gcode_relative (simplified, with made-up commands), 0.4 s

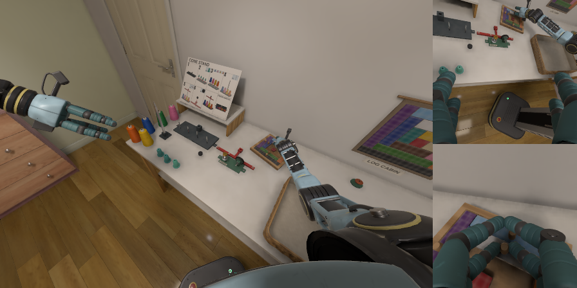R 594 -600 58, 60 -56 -58, -68 -73 0, 0, tips 19 -7 131, 19 6 130, -19 11 131, -19 -13 131. L 523 175 435, 2 -74 -68, -82 -40 41, 112, tips 19 66 131, 19 -66 131, -19 -66 131, -19 66 131. Base. Camera 130 -25 698, 65 -21 -73, -31 -95 0

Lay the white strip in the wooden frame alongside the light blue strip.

T1 G91 G1 X0.6 Y-1.9 Z-7.3
